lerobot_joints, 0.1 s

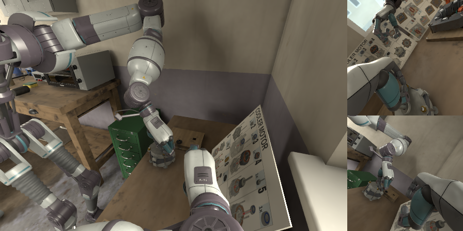R joints 76 30 -43 71 119 -80 -76, 770 -63 169, -9 56 -82, -14 81 57, 19, tips 24 31 133, 25 86 135, 8 54 93. L joints 133 36 -136 125 32 -50 85, 623 84 84, 9 16 -98, -87 49 0, 0, tips 25 -47 132, 28 -69 134, 8 -55 81. Torso joints 458. Base. Camera 811 -359 535, -27 82 -51, 96 28 -4
{"right_j1.pos": 76.5, "right_j2.pos": 30.0, "right_j3.pos": -42.7, "right_j4.pos": 71.4, "right_j5.pos": 119.4, "right_j6.pos": -79.9, "right_j7.pos": -76.3, "right_grip.pos": 16, "right_thumb_x.pos": 24.4, "right_thumb_y.pos": 30.7, "right_thumb_z.pos": 133.4, "right_index_x.pos": 25.4, "right_index_y.pos": 86.2, "right_index_z.pos": 135.1, "right_middle_x.pos": 8.4, "right_middle_y.pos": 54.2, "right_middle_z.pos": 92.5, "left_j1.pos": 132.8, "left_j2.pos": 35.5, "left_j3.pos": -136.1, "left_j4.pos": 125.2, "left_j5.pos": 31.8, "left_j6.pos": -50.5, "left_j7.pos": 85.4, "left_grip.pos": 0, "left_thumb_x.pos": 24.7, "left_thumb_y.pos": -47.2, "left_thumb_z.pos": 132.1, "left_index_x.pos": 27.6, "left_index_y.pos": -68.5, "left_index_z.pos": 134.3, "left_middle_x.pos": 8.4, "left_middle_y.pos": -54.8, "left_middle_z.pos": 81.1, "t1.pos": 458.1, "forward.pos": 0.0, "left.pos": 0.0, "turn_left.pos": 0.0}

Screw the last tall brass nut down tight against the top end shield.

{"right_j1.pos": 76.9, "right_j2.pos": 30.0, "right_j3.pos": -42.6, "right_j4.pos": 71.7, "right_j5.pos": 119.4, "right_j6.pos": -79.9, "right_j7.pos": -75.9, "right_grip.pos": 16, "right_thumb_x.pos": 24.4, "right_thumb_y.pos": 30.1, "right_thumb_z.pos": 133.4, "right_index_x.pos": 25.4, "right_index_y.pos": 86.2, "right_index_z.pos": 135.0, "right_middle_x.pos": 8.4, "right_middle_y.pos": 54.8, "right_middle_z.pos": 92.7, "left_j1.pos": 128.6, "left_j2.pos": 36.6, "left_j3.pos": -130.1, "left_j4.pos": 125.7, "left_j5.pos": 34.7, "left_j6.pos": -60.7, "left_j7.pos": 89.7, "left_grip.pos": 0, "left_thumb_x.pos": 24.7, "left_thumb_y.pos": -42.8, "left_thumb_z.pos": 133.1, "left_index_x.pos": 27.1, "left_index_y.pos": -72.4, "left_index_z.pos": 135.4, "left_middle_x.pos": 8.4, "left_middle_y.pos": -54.3, "left_middle_z.pos": 82.2, "t1.pos": 455.2, "forward.pos": -0.1, "left.pos": 0.0, "turn_left.pos": 0.0}
